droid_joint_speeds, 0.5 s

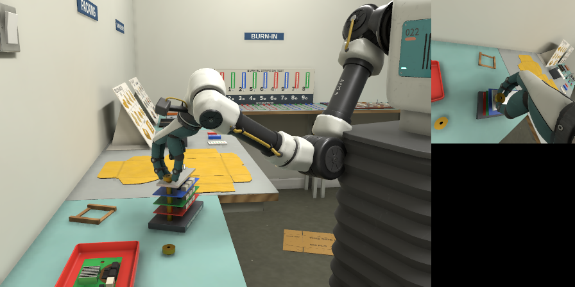R joints 27 -7 95 -41 -101 55, 499 -281 930, 1 1 -100, 38 -92 -1, 19, tips 14 29 124, 24 63 125, 6 62 125, -10 42 56, -22 42 51. Torso joints 364. Base. Camera 757 500 1190, -42 -88 -22, -90 43 0

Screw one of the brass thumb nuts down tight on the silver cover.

[0.18, 0.00, -0.34, -0.12, -0.28, 0.64, 0.96, 0.000, 0.000, 0.000, 0.000, 0.000, 0.000, 0.000, 0.000, 0.000, 0.000, 0.000, 0.000, 0.000, 0.000, 0.000, 0.000, 0.000, 0.000, 0.000]
